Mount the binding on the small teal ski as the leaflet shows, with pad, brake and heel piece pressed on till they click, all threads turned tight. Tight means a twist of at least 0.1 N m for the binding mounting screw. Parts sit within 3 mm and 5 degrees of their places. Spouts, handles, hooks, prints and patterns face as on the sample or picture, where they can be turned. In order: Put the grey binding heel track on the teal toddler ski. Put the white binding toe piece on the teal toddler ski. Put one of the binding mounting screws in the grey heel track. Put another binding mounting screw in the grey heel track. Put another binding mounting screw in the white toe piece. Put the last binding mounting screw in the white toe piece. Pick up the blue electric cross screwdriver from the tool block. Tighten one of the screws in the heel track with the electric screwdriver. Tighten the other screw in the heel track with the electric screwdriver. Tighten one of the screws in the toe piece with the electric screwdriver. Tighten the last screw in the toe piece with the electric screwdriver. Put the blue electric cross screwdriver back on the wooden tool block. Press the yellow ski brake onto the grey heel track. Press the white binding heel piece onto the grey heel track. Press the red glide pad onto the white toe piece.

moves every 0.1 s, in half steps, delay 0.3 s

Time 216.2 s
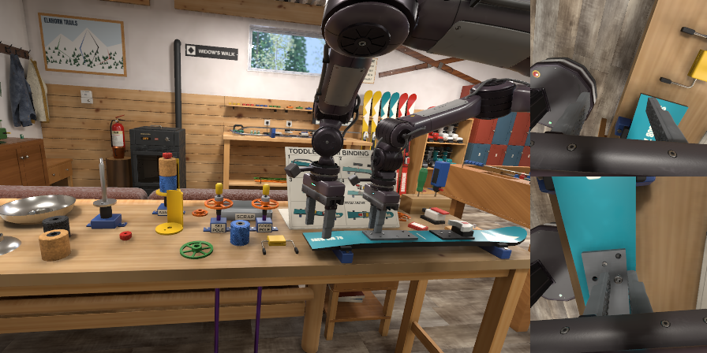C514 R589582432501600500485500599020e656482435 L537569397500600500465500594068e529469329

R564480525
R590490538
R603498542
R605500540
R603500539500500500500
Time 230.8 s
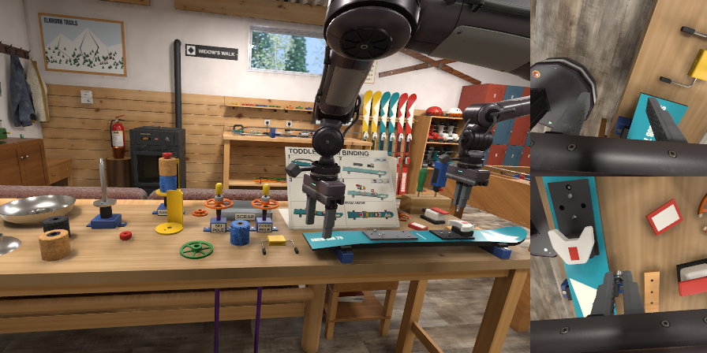C514 R659565449500600500486500599009e728470447 L538569397500600500465500594068e529470329

R467554474
R487544488
R498526496
R503510500
hold
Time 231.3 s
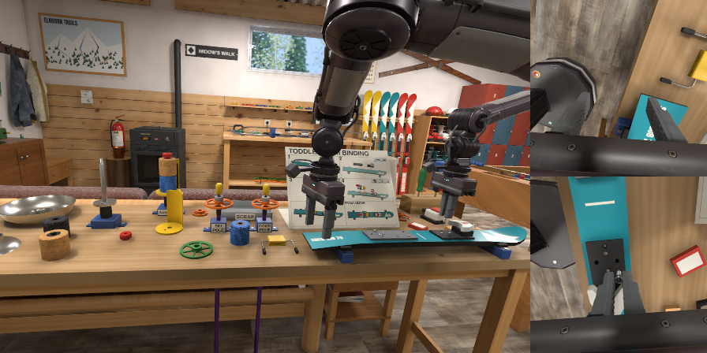C514 R646574440500600500486500599009e712475451 L537569397500600500465500594068e529470329

hold
hold
R501504499
R501510499
R503510497
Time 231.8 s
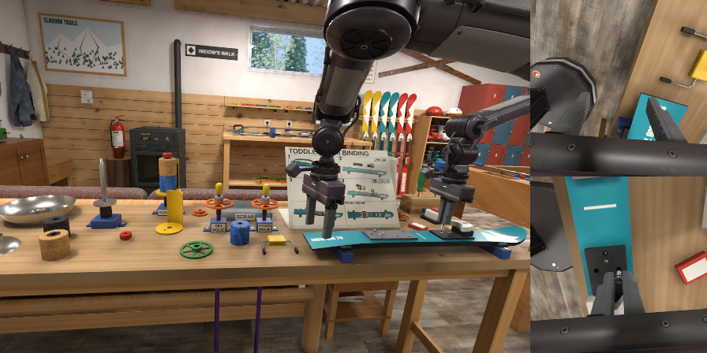C514 R646576440500600500486500599009e712475451 L537569397500600500465500594068e529470329

R503508497
R501508499
R501508499
R501508499
R501510499
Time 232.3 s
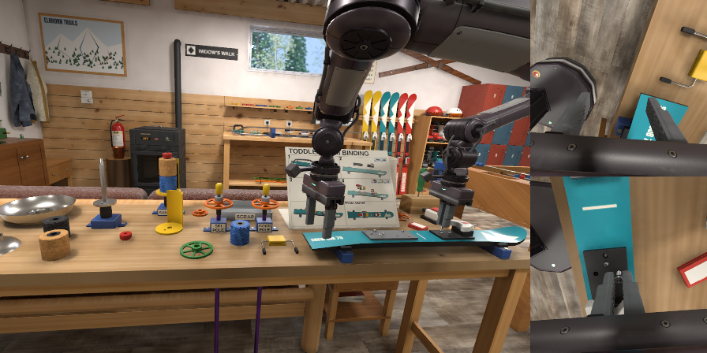C514 R645579440500600500486500599009e711477451 L537569397500600500465500594068e529470329

R503510500
R503508500
hold
hold
hold
